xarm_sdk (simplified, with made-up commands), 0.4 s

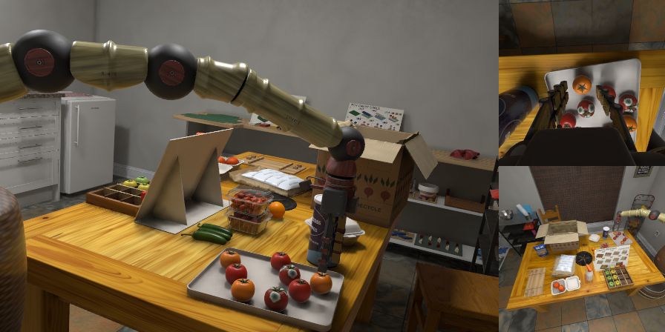R 702 -500 872, -1 0 -100, -96 -27 1, 62. Base. Camera -201 -967 1302, 76 62 -22, 65 -76 11
arm.set_servo_cartesian([702.2, -500.1, 872.5, 179.6, 0.2, -74.1])
arm.set_gripper_position(397)
base.move(0.0, 0.0, 0.0)

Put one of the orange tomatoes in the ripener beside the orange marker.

arm.set_servo_cartesian([701.2, -497.1, 846.5, 179.6, 0.1, -74.1])
base.move(0.0, -0.1, 0.0)
